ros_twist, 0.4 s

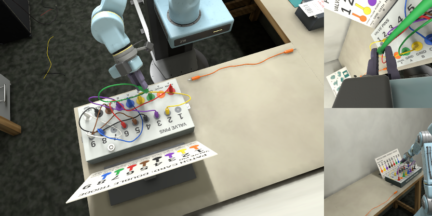R 521 -303 214, 66 22 -71, -36 -74 -57, 13. Camera 871 -313 780, -42 7 -91, 30 95 -7

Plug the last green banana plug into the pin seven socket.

twist: {linear: {x: 0.047, y: -0.254, z: -0.030}, angular: {x: -1.15, y: 0.07, z: 0.65}}
gripper: {position: 0.000}
